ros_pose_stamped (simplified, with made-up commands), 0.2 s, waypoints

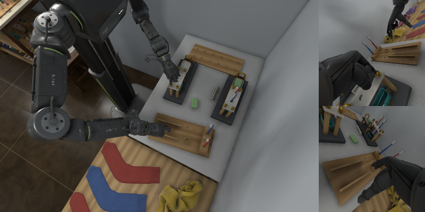R 442 -267 122, 0 0 -100, 82 57 0, 81, tips 13 -11 103, 20 89 104, 5 89 105, -8 34 56, -18 33 50. L 385 -9 157, 21 -20 -96, -84 46 -28, 0, tips 17 -37 67, 14 -40 105, 5 -37 62, -9 -34 56, -19 -32 50. Base. Camera 613 -443 978, -25 32 -92, 88 46 -8
right_pose: {position: {x: 0.4416, y: -0.2668, z: 0.1215}, orientation: {x: -0.466, y: -0.885, z: -0.002, w: 0.001}}
right_gripper: {position: 0.0806}
right_thumb: {thumb_x: 0.0130, thumb_y: -0.0107, thumb_z: 0.1032}
right_index: {index_x: 0.0202, index_y: 0.0888, index_z: 0.1044}
right_middle: {middle_x: 0.0051, middle_y: 0.0891, middle_z: 0.1055}
right_ring: {ring_x: -0.0084, ring_y: 0.0341, ring_z: 0.0556}
right_little: {little_x: -0.0177, little_y: 0.0328, little_z: 0.0498}
left_pose: {position: {x: 0.3848, y: -0.0087, z: 0.1574}, orientation: {x: -0.498, y: 0.855, z: -0.141, w: 0.040}}
left_gripper: {position: 0.0000}
left_thumb: {thumb_x: 0.0174, thumb_y: -0.0367, thumb_z: 0.0675}
left_index: {index_x: 0.0145, index_y: -0.0399, index_z: 0.1045}
left_middle: {middle_x: 0.0048, middle_y: -0.0367, middle_z: 0.0624}
left_ring: {ring_x: -0.0085, ring_y: -0.0338, ring_z: 0.0556}
left_little: {little_x: -0.0186, little_y: -0.0322, little_z: 0.0500}
base: {forward: 0.0000, left: 0.0000, turn_left: 0.000}

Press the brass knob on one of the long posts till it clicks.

right_pose: {position: {x: 0.4416, y: -0.2666, z: 0.1214}, orientation: {x: -0.466, y: -0.885, z: -0.001, w: 0.001}}
right_thumb: {thumb_x: 0.0131, thumb_y: -0.0107, thumb_z: 0.1033}
right_index: {index_x: 0.0202, index_y: 0.0890, index_z: 0.1045}
right_middle: {middle_x: 0.0051, middle_y: 0.0893, middle_z: 0.1054}
right_little: {little_x: -0.0173, little_y: 0.0329, little_z: 0.0498}
left_pose: {position: {x: 0.3833, y: -0.0076, z: 0.1408}, orientation: {x: -0.499, y: 0.855, z: -0.135, w: 0.038}}
left_thumb: {thumb_x: 0.0174, thumb_y: -0.0367, thumb_z: 0.0674}
left_index: {index_x: 0.0145, index_y: -0.0410, index_z: 0.1045}
left_middle: {middle_x: 0.0048, middle_y: -0.0367, middle_z: 0.0623}
left_ring: {ring_x: -0.0086, ring_y: -0.0340, ring_z: 0.0554}
left_little: {little_x: -0.0184, little_y: -0.0323, little_z: 0.0505}
base: {forward: 0.0000, left: -0.0001, turn_left: 0.000}
